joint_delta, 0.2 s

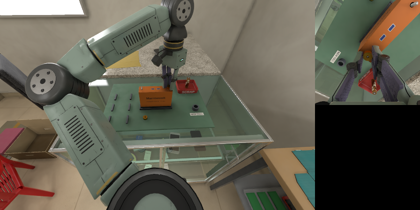R joints -47 108 63 106 63 109 163, 632 -73 139, 0 0 -100, 78 63 0, 18. Torso joints 572. Base. Head -3 47. Camera 236 -4 434, 69 -3 -73, -5 -100 0

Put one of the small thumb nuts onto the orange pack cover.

R499502500500499499510498 B500500500 E500499
